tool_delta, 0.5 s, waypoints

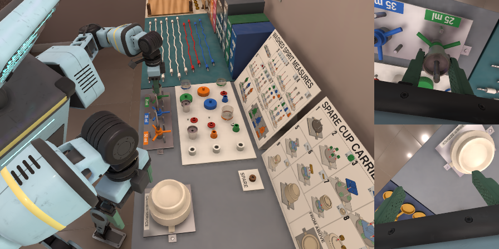R -138 517 279, 0 100 0, 41 0 91, 110. L -158 673 892, -1 100 0, -9 0 100, 39. Base. Camera 755, -3 71 70, 100 4 0

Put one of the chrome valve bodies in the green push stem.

R500499500500500500500 L500500500500500500511 B500500500
